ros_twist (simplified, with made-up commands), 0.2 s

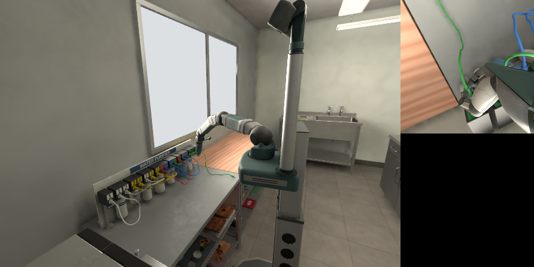R 633 -510 174, 38 -76 -53, 3 58 -82, 2, tips 18 35 106, 18 58 107, 6 45 62. Base. Camera -6 1002 768, 37 -90 -25, -93 -37 -4

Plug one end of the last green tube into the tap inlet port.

twist: {linear: {x: 0.019, y: -0.003, z: 0.002}, angular: {x: -0.05, y: -0.02, z: 0.04}}
gripper: {position: 0.000}
thumb: {thumb_x: 0.003, thumb_y: 0.025, thumb_z: -0.015}
index: {index_x: 0.004, index_y: -0.020, index_z: -0.015}
middle: {middle_x: 0.000, middle_y: 0.000, middle_z: 0.000}
cmd_vel: {linear: {x: 0.000, y: 0.000}, angular: {z: 0.00}}
